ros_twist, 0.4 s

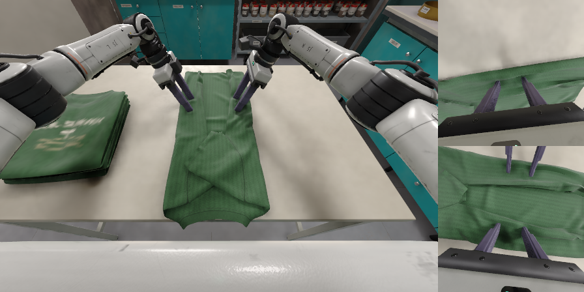R 635 -73 821, 0 37 -93, 100 2 1, 61. L 634 113 820, 1 -37 -93, 100 3 0, 60. Base. Head 0 55. Camera 142 0 1225, 58 0 -82, 0 -100 0

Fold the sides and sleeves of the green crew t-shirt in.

right_twist: {linear: {x: -0.023, y: -0.001, z: -0.002}, angular: {x: 0.00, y: 0.00, z: 0.00}}
right_gripper: {position: 0.055}
left_twist: {linear: {x: -0.019, y: -0.001, z: -0.002}, angular: {x: 0.00, y: -0.01, z: -0.02}}
left_gripper: {position: 0.054}
cmd_vel: {linear: {x: 0.000, y: 0.000}, angular: {z: 0.000}}
head: {pan: 0.00, tilt: 0.00}
